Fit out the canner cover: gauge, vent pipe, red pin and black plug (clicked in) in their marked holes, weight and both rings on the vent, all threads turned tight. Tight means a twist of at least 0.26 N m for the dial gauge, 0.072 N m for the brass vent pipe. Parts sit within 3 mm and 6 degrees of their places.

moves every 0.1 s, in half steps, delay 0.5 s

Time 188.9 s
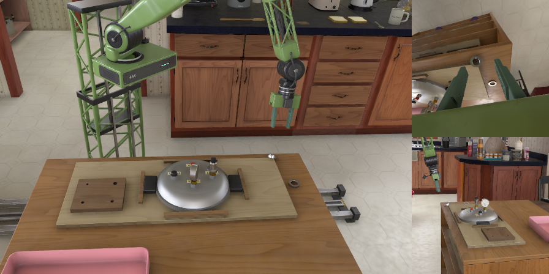C534 R584699561493596474599509506055e540535599

R491550476484516496500
R495534489491508498500
R497514497
hold
hold
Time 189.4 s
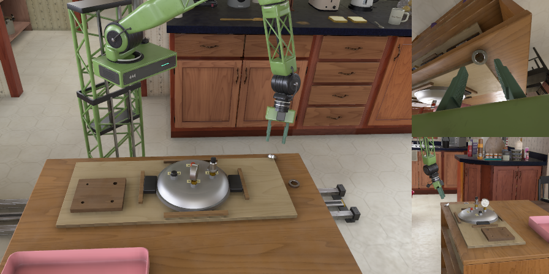C534 R580709552490591459599504483055e546544596

hold
R500500500
R499506498
R498512494
R496524487
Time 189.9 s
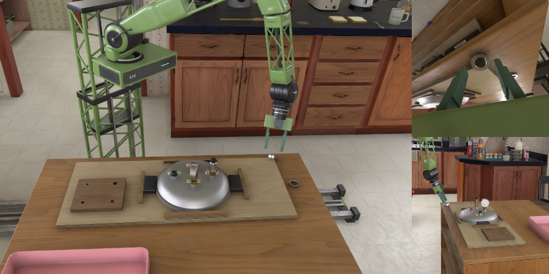C534 R579716550489589455598502478055e550551595

R495532483
R496528487
R500514492
hold
hold
R500502500500500500460
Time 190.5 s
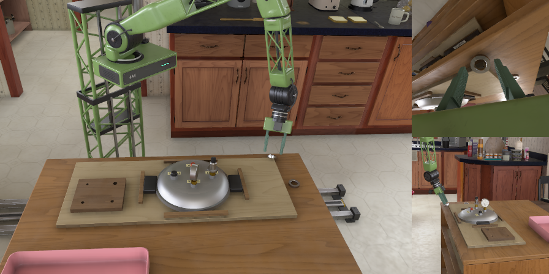C534 R578719548488589455598502478055e550553593

R500500500498500501460
R500500500500500500460
R500500500500500500460
R500500500500500500490
R501500502500500500490
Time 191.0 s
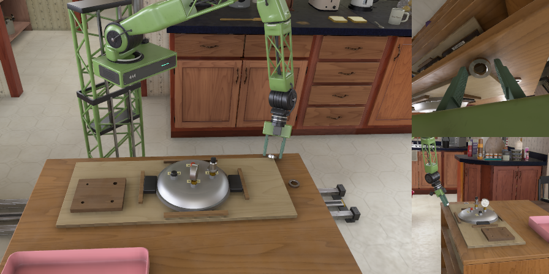C534 R578722546488589455598502478055e551557591

R500500500500500500490
hold
hold
hold
R500496500
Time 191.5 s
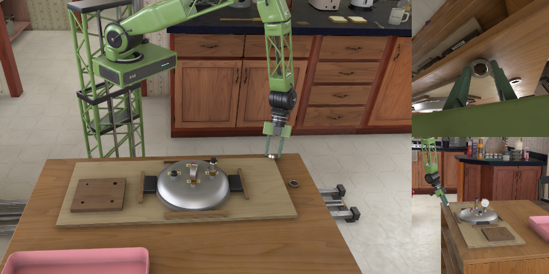C534 R578722546488588455598502478041e551557591

R498488501
R493472498502500499500
R486458490504500499500
R465452473510500497500
R444450459514502498500
R424448444518502497500
R414448436517500495500
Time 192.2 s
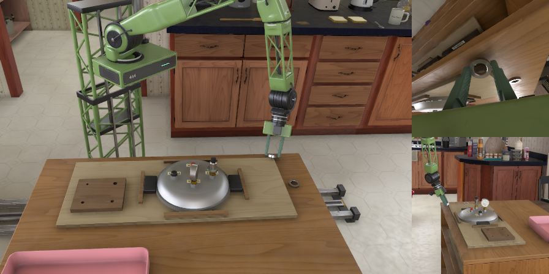C534 R578721546488588455598502478041e551556591

R408450432517500495500
R411450433518500497500
R419452439518500497500
R424456444515500495500
R427460447513500496500
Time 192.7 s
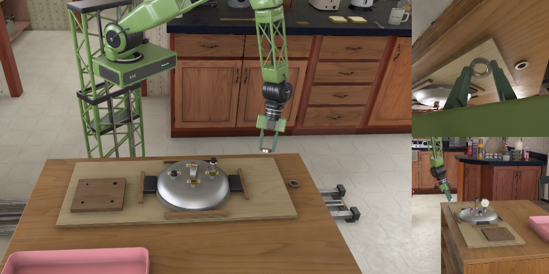C534 R567709538490592463597502478041e537542582

R430460448514500498500
R430460448514500498500
R427460445515500495500
R422460442515500495500
R424472444516498497500
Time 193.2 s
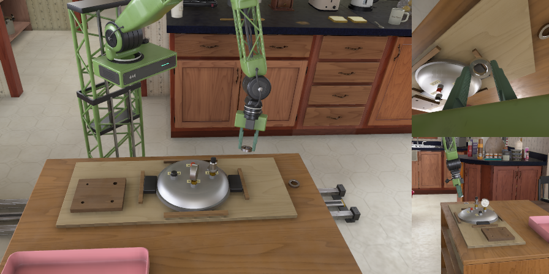C534 R544696521494597478598501478041e513528566

R435486451516498497500
R456502465511500497500
R476508482506500498500
R492506494502500499500
hold
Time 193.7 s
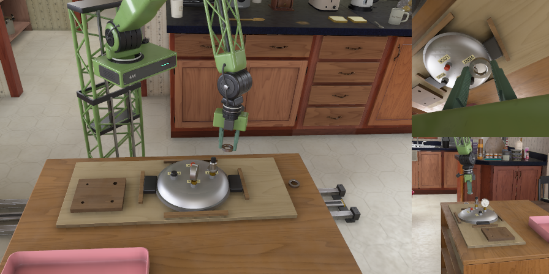C534 R525686506498600491598500478041e492520555

hold
hold
R500504500
R500510500
R502522499
